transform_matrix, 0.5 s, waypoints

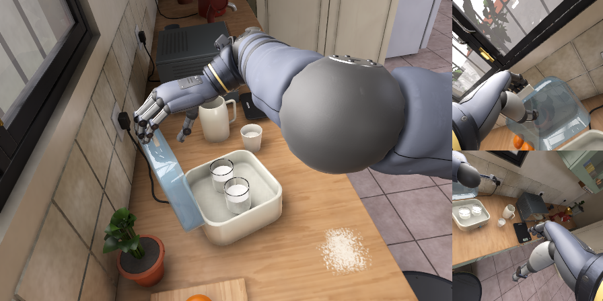R 373 -25 1390, 0 0 -100, 100 0 0, 96, tips 15 -12 123, 21 106 124, 4 106 125, -13 107 122, -28 104 102. L 645 384 1191, 27 38 -88, -51 -72 -47, 55, tips 15 -12 125, 21 -82 126, 4 -82 125, -12 -83 122, -28 -85 109. Camera 230 655 1548, 52 -54 -66, -78 -61 -11
right matrix: 0.000 1.000 -0.001 0.373 1.000 0.000 0.000 -0.025 0.000 -0.001 -1.000 1.390; gripper: 0.096; thumb: 0.015 -0.012 0.123; index: 0.021 0.106 0.124; middle: 0.004 0.106 0.125; ring: -0.013 0.107 0.122; little: -0.028 0.104 0.102
left matrix: 0.817 -0.509 0.270 0.645 -0.576 -0.722 0.383 0.384 0.000 -0.469 -0.883 1.191; gripper: 0.055; thumb: 0.015 -0.012 0.125; index: 0.021 -0.082 0.126; middle: 0.004 -0.082 0.125; ring: -0.012 -0.083 0.122; little: -0.028 -0.085 0.109

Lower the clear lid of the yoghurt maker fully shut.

right matrix: 0.000 1.000 0.000 0.373 1.000 0.000 0.000 -0.025 0.000 0.000 -1.000 1.390
left matrix: 0.817 -0.510 0.269 0.611 -0.576 -0.722 0.383 0.310 -0.001 -0.468 -0.884 1.192; gripper: 0.056; thumb: 0.014 -0.011 0.125; index: 0.021 -0.083 0.126; middle: 0.003 -0.083 0.125; little: -0.028 -0.086 0.109
